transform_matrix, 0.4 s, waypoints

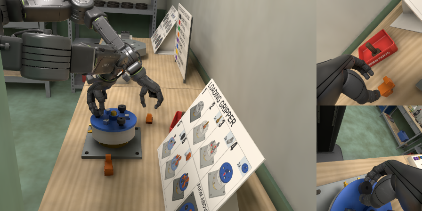R 441 6 981, 11 -14 -98, -60 78 -18, 24, tips 12 20 104, 20 57 105, 5 57 105, -9 34 55, -18 33 49. L 624 159 935, 0 0 -100, -100 9 0, 32, tips 13 -17 104, 20 -61 105, 6 -62 105, -8 -34 56, -18 -33 50. Base. Camera 538 -916 1447, 10 90 -43, 99 -7 7
right matrix: -0.792 -0.601 0.108 0.441 -0.610 0.779 -0.144 0.006 0.002 -0.180 -0.984 0.981; gripper: 0.024; thumb: 0.012 0.020 0.104; index: 0.020 0.057 0.105; middle: 0.005 0.057 0.105; ring: -0.009 0.034 0.055; little: -0.018 0.033 0.049
left matrix: -0.090 -0.996 0.000 0.624 -0.996 0.090 0.003 0.159 -0.003 0.000 -1.000 0.935; gripper: 0.032; thumb: 0.013 -0.017 0.104; index: 0.020 -0.061 0.105; middle: 0.006 -0.062 0.105; ring: -0.008 -0.034 0.056; little: -0.018 -0.033 0.050
base: 0.000 0.000 0.000

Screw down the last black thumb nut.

right matrix: -0.944 0.326 -0.057 0.441 0.331 0.928 -0.170 0.004 -0.003 -0.179 -0.984 0.981; gripper: 0.007; thumb: 0.014 0.034 0.101; index: 0.019 0.050 0.103; middle: 0.005 0.051 0.102; ring: -0.009 0.034 0.051; little: -0.017 0.033 0.047
left matrix: -0.090 -0.996 0.000 0.624 -0.996 0.090 0.004 0.158 -0.004 0.000 -1.000 0.936; ring: -0.008 -0.033 0.055; little: -0.017 -0.033 0.050
